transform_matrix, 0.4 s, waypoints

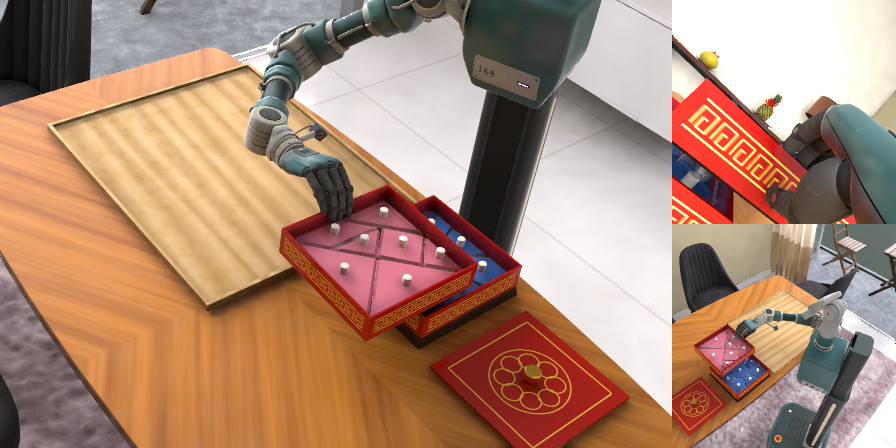R 507 -92 871, 36 69 -62, 11 63 77, 11, tips 14 32 123, 21 60 124, 3 55 125, -12 60 122, -28 64 109. Base. Camera 1622 486 1909, -68 -35 -65, -53 84 9
matrix: -0.928 0.108 0.356 0.507 0.341 0.634 0.695 -0.092 -0.151 0.766 -0.625 0.871; gripper: 0.011; thumb: 0.014 0.032 0.123; index: 0.021 0.060 0.124; middle: 0.003 0.055 0.125; ring: -0.012 0.060 0.122; little: -0.028 0.064 0.109
base: 0.000 0.000 0.000

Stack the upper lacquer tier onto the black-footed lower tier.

matrix: -0.928 0.095 0.360 0.429 0.340 0.607 0.718 -0.064 -0.150 0.789 -0.596 0.874; gripper: 0.000; thumb: 0.019 0.068 0.106; index: 0.020 0.045 0.118; middle: 0.004 0.044 0.119; ring: -0.012 0.053 0.119; little: -0.027 0.061 0.108
